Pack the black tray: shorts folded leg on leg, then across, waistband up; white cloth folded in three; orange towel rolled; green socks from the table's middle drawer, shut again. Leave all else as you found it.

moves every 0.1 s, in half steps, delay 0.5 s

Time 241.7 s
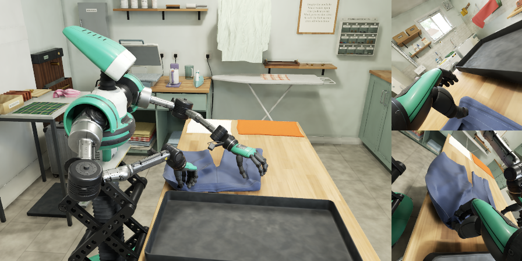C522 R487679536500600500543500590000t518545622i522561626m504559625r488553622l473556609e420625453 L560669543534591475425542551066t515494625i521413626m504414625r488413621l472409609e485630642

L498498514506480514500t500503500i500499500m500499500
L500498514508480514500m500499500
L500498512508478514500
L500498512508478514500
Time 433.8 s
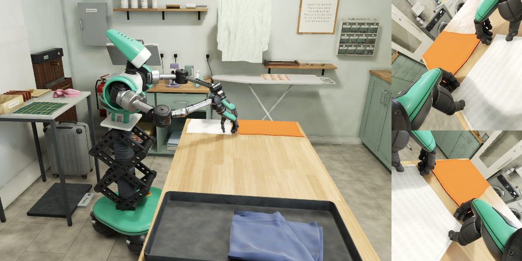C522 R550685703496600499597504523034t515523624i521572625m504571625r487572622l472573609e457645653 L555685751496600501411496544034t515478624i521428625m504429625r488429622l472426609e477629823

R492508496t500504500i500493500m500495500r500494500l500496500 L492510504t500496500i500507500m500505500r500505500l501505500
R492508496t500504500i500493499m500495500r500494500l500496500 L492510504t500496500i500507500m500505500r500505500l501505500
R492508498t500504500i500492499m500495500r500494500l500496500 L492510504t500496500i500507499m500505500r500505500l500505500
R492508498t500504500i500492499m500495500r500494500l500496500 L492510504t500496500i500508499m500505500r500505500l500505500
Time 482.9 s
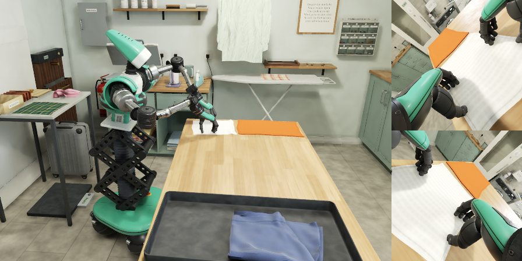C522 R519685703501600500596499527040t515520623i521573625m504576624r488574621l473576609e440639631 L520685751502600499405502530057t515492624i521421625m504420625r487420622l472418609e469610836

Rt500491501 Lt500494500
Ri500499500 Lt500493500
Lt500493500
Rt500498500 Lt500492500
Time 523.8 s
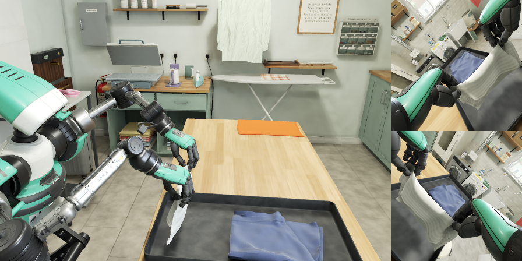C522 R490638447514599502597486518000t515544622i522554626m504552625r487547622l472549609e409623380 L493637494513599495409514540000t516452621i519440626m504443624r487448622l473446609e425597582

R522520498 L518520498
R522522498500500498500 L518522498498500498500
R520526498500500496500 L516524498e506504494
R518528498 L516528500m501507497
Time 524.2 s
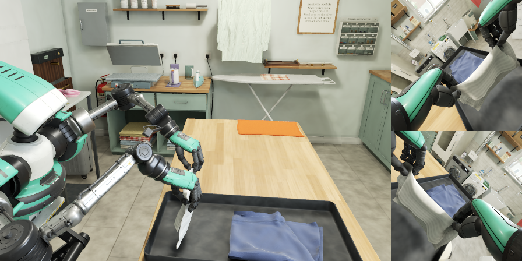C522 R496642447514599503597485517000t515544622i522554626m504552625r487547622l472549609e411625381 L497640494514599494409515540000t516452621i519440626m504443624r487448622l473446609e427599581

R518526498 L516528498500500498500
R518526498500500498500 L516530498
R518522498 L518528498498500498500t502479489
R516520496502500496500 L520526498498500496500
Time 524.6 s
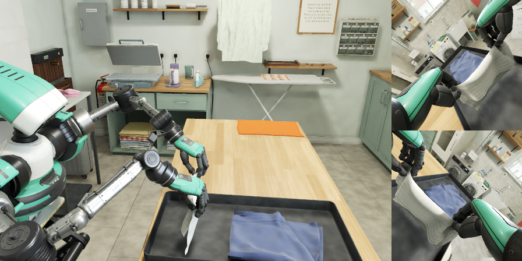C522 R501647446515599503597484517000t515544622i522554626m504552625r487547622l472549609e412627383 L501645493515599494410516540000t517452621i521440626m504443625r487448622l473446609e428601579

R516518498 L520526498
R514516498 L522522498
R516514498500500498500 L522522498498500498500
R516516498500500496500e502502502 L524522498498500496500
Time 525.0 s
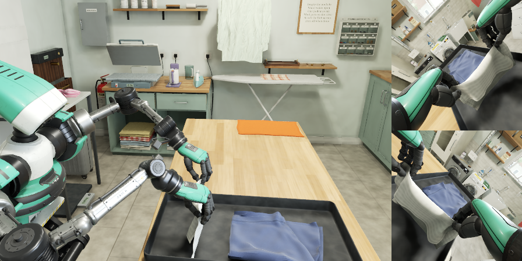C522 R505652446517599503597483518000t515544622i522554626m504552625r487547622l472549609e413629384 L505651493515599493410517540000t517452621i521440626m505443625r487448622l473446609e430603578

R516516500 L524524498
R516514498 L524522498
R516514498500500498500 L524520498500500498500e508508488
R514516498500500496500 L522522498498500496500e508506488
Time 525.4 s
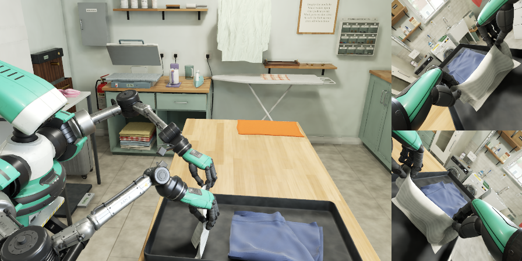C522 R508656445518598504597481517000t515544622i522554626m504552625r487547622l472549609e413631384 L509656492517598493410518540000t517452621i521440626m505443625r487448622l473446609e432606576

R516516498 L522524496
R516518498 L522524498
R518516498502500496500 L524522496500500498500
R516518498 L522522498498500496500
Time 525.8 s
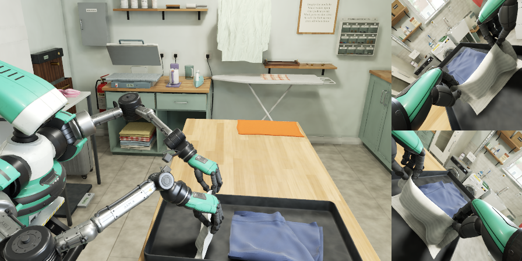C522 R512659445520598504596480517000t515544622i522554626m504552625r487547622l472549609e414632385 L514660492518598492410520540000t517452621i521440626m505443625r487448622l473446609e434608574

R516518498 L522522498
R516516498500500498500 L522522498
R512514498 L518518498500500498500
R508510498500500498500 L512512500
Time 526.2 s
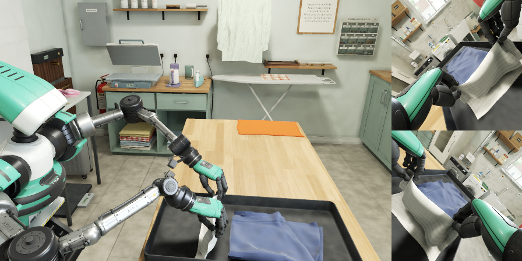C522 R515663444521598504596478517000t515544622i522554626m504552625r487547622l472549609e415634387 L519665491520598491411521540000t517452621i521440626m505443625r487448622l473446609e436610571

R504504500 L506504500
L502500500
hold
hold
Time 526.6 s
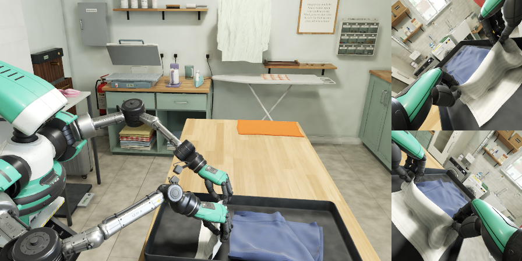C522 R518666444523597505596477517000t515544622i522554626m504552625r487547622l472549609e415635388 L523670491521597490411523540000t517452621i521440626m505443625r487448622l473446609e437613569

hold
hold
hold
hold
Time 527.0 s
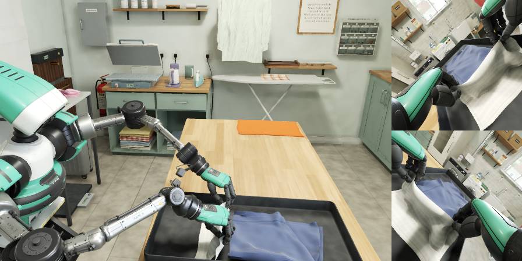C522 R519667444524597504596476517000t515544622i522554626m504552625r487547622l472549609e416636388 L525671491522597490411524539000t517452621i521440626m505443625r487448622l473446609e438614568

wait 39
R500494500 L500496500
R502490500500500498500 L502494500500500498500
R502484500 L502490500498500496500
R504482500500500496500 L504488500
R504478500 L504486500498500498500
R504480500502500496500 L504486500498500498500
R502484498 L502488500
R502488498 L502492500500500498500
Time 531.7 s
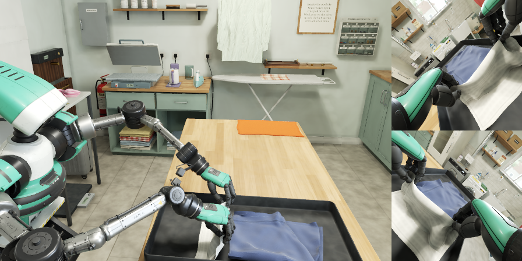C522 R520666444524597504595475517000t515544622i522554626m504552625r487547622l472549609e416635388 L525670490523597490412525539000t517452621i521440626m505443625r487448622l473446609e438614568

hold
L500498500
hold
hold
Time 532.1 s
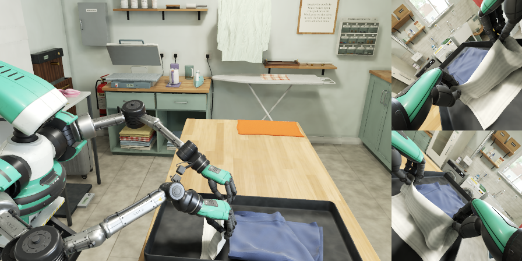C522 R521662444527596505595473517000t515544622i522554626m504552625r487547622l472549609e416634388 L526668490524596489412527539000t517452621i521440626m505443625r487448622l473446609e438614568

hold
hold
hold
hold
hold
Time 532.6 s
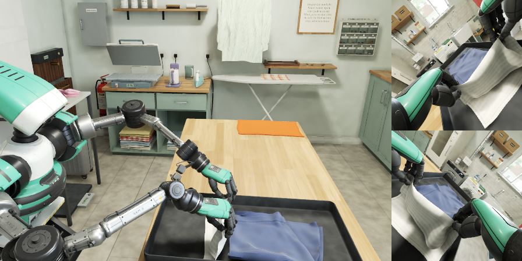C522 R521661444527596505595473517000t515544622i522554626m504552625r487547622l472549609e416634389 L527667490525596489412527539000t517452621i521440626m505443625r487448622l473446609e438613568

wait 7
R496492500 L496492500
R496486500498500502500 L494482502500500502500
R494476500498500504500 L490470502502500504500e496478500
R494474502498500506500 L490464502504500506500
R494472502500500506500 L492460500504500506500
R496474500500500506500 L494460500502500506500
R500472500498500506500e508476508 L498458500502500506500
R500472502498500506500 L498460500502500506500
R502472502500500506500 L500460500502500506500
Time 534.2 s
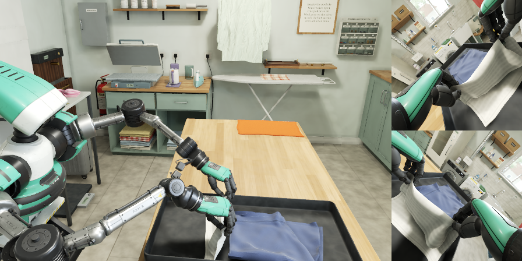C522 R520658444525597504595475517000t515544622i522554626m504552625r487547622l472549609e417632389 L525663491523597490412525539000t517452621i521440626m505443625r487448622l473446609e437610568

R504474500500500506500 L502460500502500504500
R506478498 L502466498502500504500
R504486500498500502500 L502478500
L502488500
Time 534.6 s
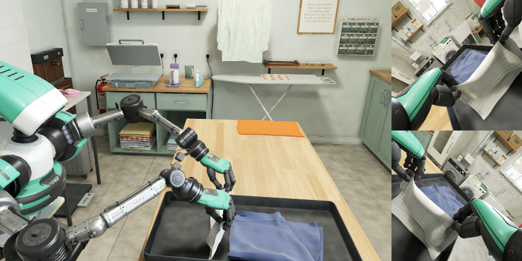C522 R520653444521598504596479517000t515544622i522554626m504552625r487547622l472549609e418628390 L524655491519598492411521540000t517452621i521440626m505443625r487448622l473446609e436607567

hold
hold
hold
hold
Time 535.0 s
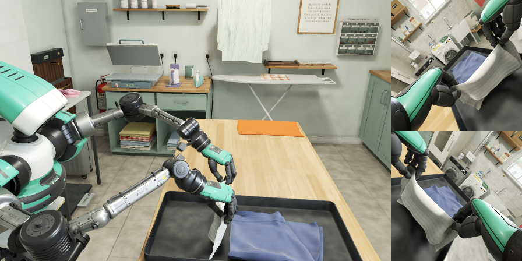C522 R520649444518598504597482517000t515544622i522554626m504552625r487547622l472549609e419626392 L524649491516598493410518540000t517452621i521440626m505443625r487448622l473446609e436605566

hold
hold
hold
hold
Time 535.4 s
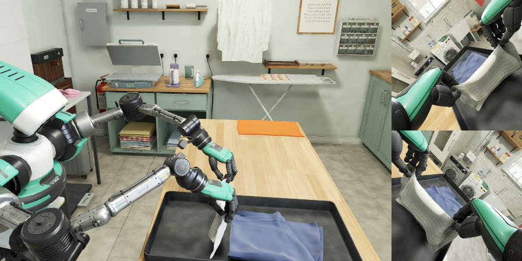C522 R520648444517598503597483517000t515544622i522554626m504552625r487547622l472549609e420626393 L525647491516599493410517540000t517452621i521440626m505443625r487448622l473446609e437605565

hold
R502504500 L498504500
R504510500502500498500 L498508500500500498500
R504518500502500496500 L500514500498500496500
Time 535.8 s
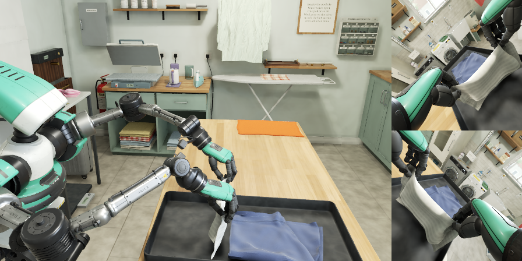C522 R520648444517598503597483517000t515544622i522554626m504552625r487547622l472549609e420626393 L525647491516599493410517540000t517452621i521440626m505443625r487448622l473446609e437605565

R502522498 L500514500498500496500e498500506
R498520500500500496500 L498514500498500496500e496496506
R496514500500500496500 L494512500498500496500e496498508
R488510502500500496500 L488510502498500496500
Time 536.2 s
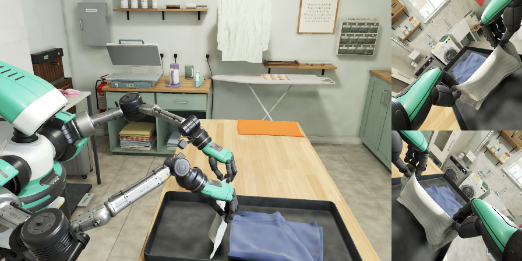C522 R521649444517598503597482517000t515544622i522554626m504552625r487547622l472549609e420626393 L524648491516598493410517540000t516452621i521440626m505443625r487448622l473446609e437605566

R480510502 L482508504
R476508502502500496500 L478504502498500498500
R472506502 L474506502498500498500
R472506502 L472508502
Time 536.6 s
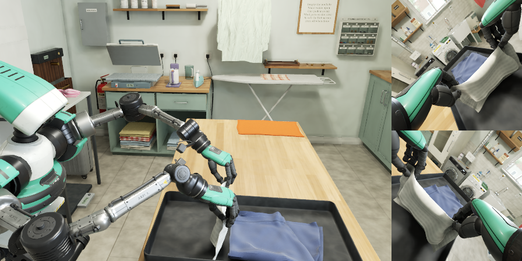C522 R521653444520598504596479517000t515544622i522554626m504552625r487547622l472549609e419628391 L525651490519598492411520540000t516452621i521440626m505443625r487448622l473446609e436605567

R472508504500498498500 L474508504500500498500
R476510504 L478510504500500498500
R478510502500500498500 L480512502498500498500
R480510502 L480512502498500498500
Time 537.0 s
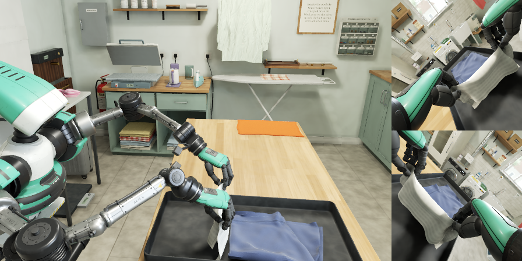C522 R518655444523597504596477517000t515544622i522554626m504552625r487547622l472549609e416631388 L521653491521597491411523539000t516452621i521440626m505443625r487448622l473446609e435605571

R480512502500500498500 L480514502
R480512502 L482514502500500498500
R480514502500500498500e486502486 L482516502500500498500
R482514502502500498500e486500486 L482518502
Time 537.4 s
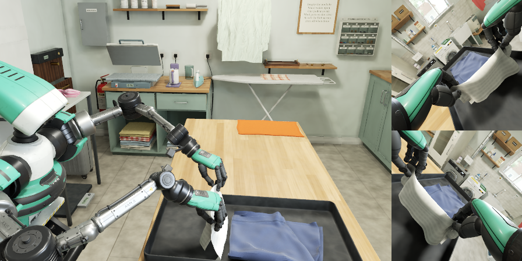C522 R512656445524597504595476517000t515544622i522554626m504552625r487547622l472549609e413632384 L516655492522597490411524539000t516452621i521440626m505443625r487448622l473446609e433606574

R484512502 L484518502498500498500
R486512502500500498500 L486514502
R490508500 L490508500
R494504500 L496504500
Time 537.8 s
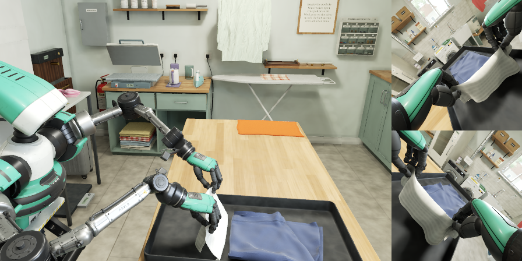C522 R509658445525597504595474517000t515544622i522554626m504552625r487547622l472549609e411633382 L513657492523597490412526539000t516452621i521440626m505443625r487448622l473446609e432607577

L498502500
hold
R500500500
hold
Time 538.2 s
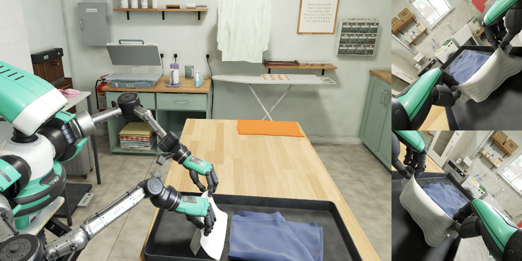C522 R505661446527596505595472517000t515544622i522554626m504552625r487547622l472549609e409634380 L509661492525596489412527539000t516452621i521440626m505443625r487448622l473446609e431609579

hold
hold
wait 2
L500498500500500498500
hold
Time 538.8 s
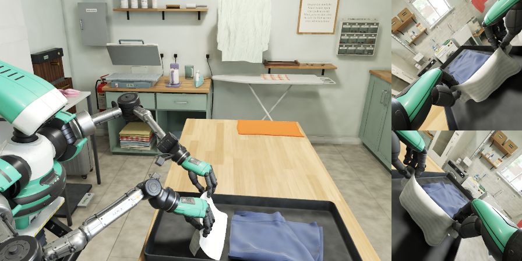C522 R505662446527596505595473517000t515544622i522554626m504552625r487547622l472549609e409634380 L509661492525596489412527539000t516452621i521440626m505443625r487448622l473446609e431609579

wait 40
Lm500508497
hold
Li499521492r500501500
Ll500501500
hold
Lt502478489m500508496
Lt502478488
Li496520492r500501500l500501500
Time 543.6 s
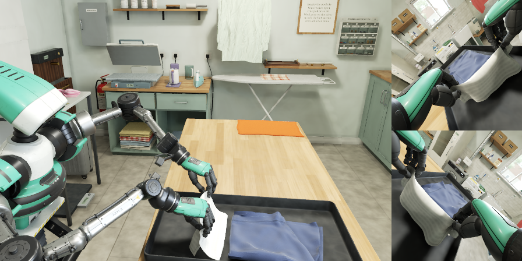C522 R505662446527596505595473517000t515544622i522554626m504552625r487547622l472549609e409634380 L509661492525596489412528539000t516452621i521440626m504443625r487448622l473446609e431609579

hold
hold
Lt502478488
hold
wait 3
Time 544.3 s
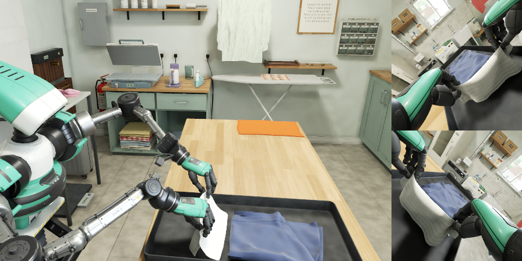C522 R505662446527596505595473517000t515544622i522554626m504552625r487547622l472549609e409634380 L509661492525596489412528539000t517452621i525442626m504444625r487450622l473448609e431609579

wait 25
R496494500 L496496500
R490490500500500498500 L494492500
R486486502 L490488502500500498500
R482486502502500496500 L488486502500500496500e494490510
R480486502 L486488502498500496500e490490508
R480490502 L486490502e492496510
R480492502500500498500 L484494502498500498500e492500512
R480496502500500496500 L484496502
R478498502 L484498502500500496500
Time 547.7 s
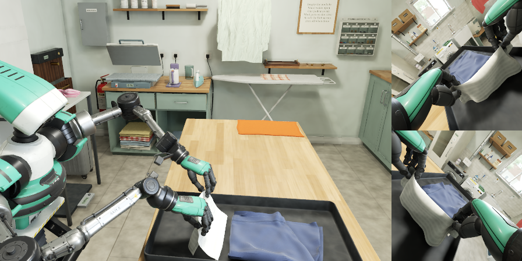C522 R503660446528596505594472517000t515544622i522554626m504552625r487547622l472549609e407634379 L508660493526596489412529539000t517452621i525442626m504444625r487450622l473448609e430608580

R478500502500498496500 L484500502500500496500
R478498502 L484500502498500496500
R476500502502500498500 L484500502
R480500502502500498500 L484498502
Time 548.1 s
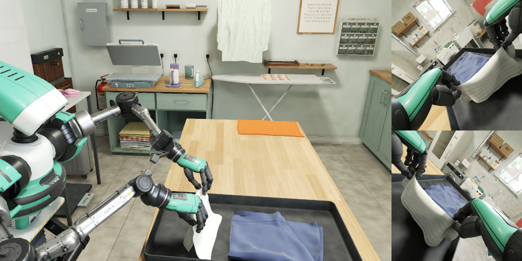C522 R499658446530595505594469516000t515544622i522554626m504552625r487547622l472549609e405633377 L505658493528595487413531538000t517452621i525442626m504444625r487450622l473448609e428607582

R486500502 L488498502
L494498500500500498500
hold
R500500500
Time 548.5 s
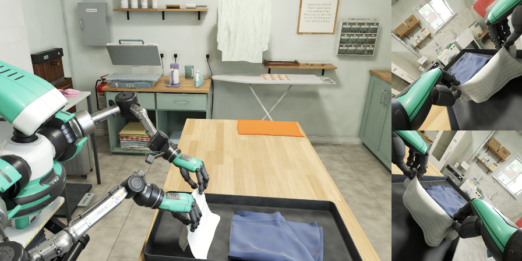C522 R495658447533594506593467517000t515544622i522554626m504552625r487547622l472549609e402634374 L502658493531594487414533538000t517452621i525442626m504444625r487450622l473448609e427608585

hold
hold
hold
hold
